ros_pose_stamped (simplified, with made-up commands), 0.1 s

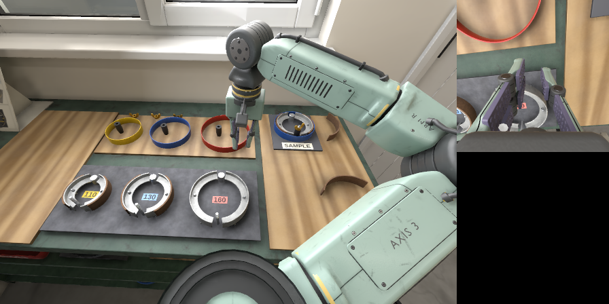R 625 -20 106, -1 1 -100, -13 -99 0, 22. Base. Camera 235 3 492, 67 3 -74, 4 -100 0
pose: {position: {x: 0.6251, y: -0.0197, z: 0.1063}, orientation: {x: -0.998, y: 0.064, z: 0.003, w: 0.002}}
gripper: {position: 0.0220}
base: {forward: 0.0000, left: 0.0000, turn_left: 0.000}

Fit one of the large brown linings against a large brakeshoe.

pose: {position: {x: 0.6525, y: -0.0786, z: 0.1073}, orientation: {x: -0.997, y: 0.077, z: -0.002, w: -0.002}}
base: {forward: 0.0000, left: 0.0001, turn_left: 0.000}
